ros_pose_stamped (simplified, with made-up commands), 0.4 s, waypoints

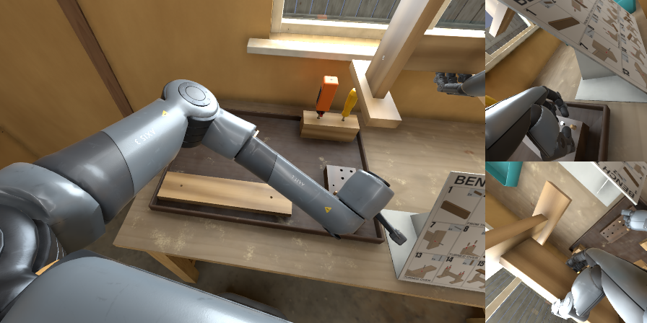R 649 -286 1247, 99 16 1, 1 -1 -100, 63, tips 17 11 124, 28 91 125, 6 91 125, -17 91 121. L 451 -215 908, 1 0 -100, -80 60 0, 7, tips 17 -30 107, 25 -63 109, 6 -44 75, -13 -40 66. Base. Camera 123 20 1464, 57 17 -80, 29 -96 0
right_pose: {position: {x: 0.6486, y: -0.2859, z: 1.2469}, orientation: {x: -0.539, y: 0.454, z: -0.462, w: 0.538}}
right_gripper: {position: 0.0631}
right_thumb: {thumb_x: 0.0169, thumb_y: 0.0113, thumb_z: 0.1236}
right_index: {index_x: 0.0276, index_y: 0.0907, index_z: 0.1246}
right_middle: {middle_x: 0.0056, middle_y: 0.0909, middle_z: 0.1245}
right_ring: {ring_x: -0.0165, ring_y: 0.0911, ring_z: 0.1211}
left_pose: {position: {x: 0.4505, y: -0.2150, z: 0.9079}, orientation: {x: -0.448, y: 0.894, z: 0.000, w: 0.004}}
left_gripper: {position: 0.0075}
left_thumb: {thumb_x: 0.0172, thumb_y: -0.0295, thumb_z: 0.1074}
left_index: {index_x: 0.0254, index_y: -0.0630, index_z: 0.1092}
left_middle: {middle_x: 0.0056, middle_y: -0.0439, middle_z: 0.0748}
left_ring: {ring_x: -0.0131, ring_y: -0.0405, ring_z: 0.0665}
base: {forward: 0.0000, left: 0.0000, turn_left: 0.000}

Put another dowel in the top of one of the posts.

right_pose: {position: {x: 0.6467, y: -0.2848, z: 1.2503}, orientation: {x: -0.538, y: 0.454, z: -0.462, w: 0.539}}
right_gripper: {position: 0.0484}
right_thumb: {thumb_x: 0.0216, thumb_y: 0.0562, thumb_z: 0.1096}
right_index: {index_x: 0.0245, index_y: 0.0572, index_z: 0.1206}
right_middle: {middle_x: 0.0056, middle_y: 0.0697, middle_z: 0.1209}
right_ring: {ring_x: -0.0164, ring_y: 0.0825, ring_z: 0.1212}
left_pose: {position: {x: 0.4495, y: -0.2128, z: 0.8827}, orientation: {x: -0.448, y: 0.894, z: -0.001, w: 0.005}}
left_gripper: {position: 0.0071}
left_thumb: {thumb_x: 0.0173, thumb_y: -0.0294, thumb_z: 0.1074}
left_index: {index_x: 0.0256, index_y: -0.0627, index_z: 0.1092}
left_middle: {middle_x: 0.0056, middle_y: -0.0441, middle_z: 0.0744}
left_ring: {ring_x: -0.0132, ring_y: -0.0405, ring_z: 0.0666}
base: {forward: 0.0002, left: 0.0000, turn_left: 0.000}
